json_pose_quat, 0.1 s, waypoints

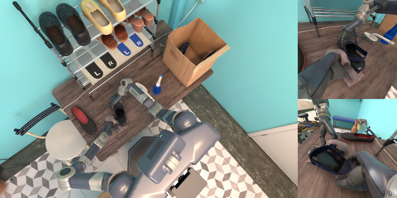R 505 -71 33, -40 17 -90, 37 93 1, 73, tips 23 4 126, 20 92 125, 3 93 125, -14 91 121, -28 91 109. L 395 33 36, -36 -59 -72, -91 39 14, 0, tips 23 -69 112, 19 -84 126, 5 -35 119, -12 -61 122, -27 -64 110. Base. Camera 121 68 1467, 18 -24 -95, -69 -72 5
{"right": {"position": [0.505, -0.071, 0.033], "rotation": [0.218, -0.184, -0.957, -0.046], "gripper": 0.073, "thumb": [0.023, 0.004, 0.126], "index": [0.020, 0.092, 0.125], "middle": [0.003, 0.093, 0.125], "ring": [-0.014, 0.091, 0.121], "little": [-0.028, 0.091, 0.109]}, "left": {"position": [0.395, 0.033, 0.036], "rotation": [0.340, 0.533, -0.760, 0.148], "gripper": 0.000, "thumb": [0.023, -0.069, 0.112], "index": [0.019, -0.084, 0.126], "middle": [0.005, -0.035, 0.119], "ring": [-0.012, -0.061, 0.122], "little": [-0.027, -0.064, 0.110]}, "base": [0.000, 0.000, 0.000]}

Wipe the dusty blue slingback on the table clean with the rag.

{"right": {"position": [0.505, -0.070, 0.034], "rotation": [0.217, -0.187, -0.957, -0.046], "gripper": 0.058, "thumb": [0.024, 0.048, 0.119], "index": [0.020, 0.067, 0.124], "middle": [0.005, 0.080, 0.124], "ring": [-0.013, 0.084, 0.121], "little": [-0.028, 0.091, 0.108]}, "left": {"position": [0.380, 0.041, 0.036], "rotation": [0.340, 0.531, -0.762, 0.150], "thumb": [0.020, -0.078, 0.104], "index": [0.020, -0.068, 0.125], "ring": [-0.012, -0.062, 0.122]}, "base": [0.000, 0.001, 0.000]}
